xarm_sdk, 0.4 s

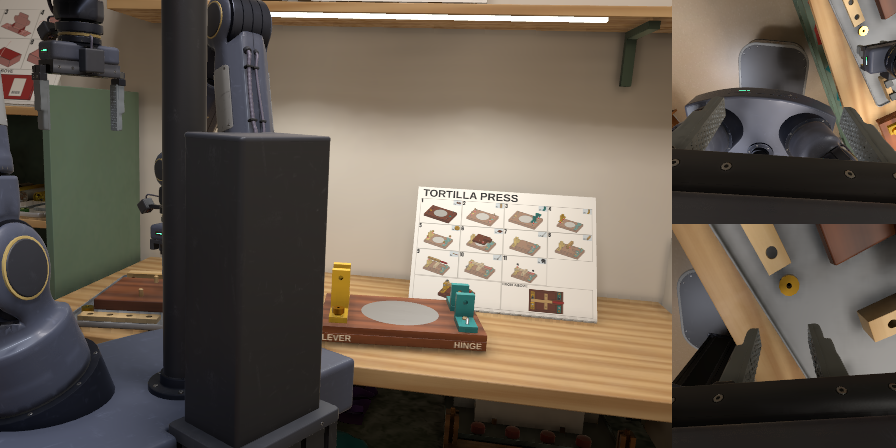R 339 -264 95, -1 0 -100, 26 -96 0, 44. L 305 -53 403, 0 0 -100, 0 -100 0, 110. Base. Camera -648 466 436, 62 -76 -17, -77 -64 4
right.set_servo_cartesian([339.3, -264.3, 94.9, 179.9, 0.3, 15.2])
right.set_gripper_position(342)
left.set_servo_cartesian([304.7, -53.0, 403.4, -179.9, 0.1, 0.0])
left.set_gripper_position(850)
base.move(0.0, 0.0, 0.0)

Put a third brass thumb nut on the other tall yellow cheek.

right.set_servo_cartesian([365.3, -264.5, 79.3, 179.6, 0.4, 33.0])
left.set_servo_cartesian([304.8, -52.9, 403.4, -179.9, 0.1, 0.0])
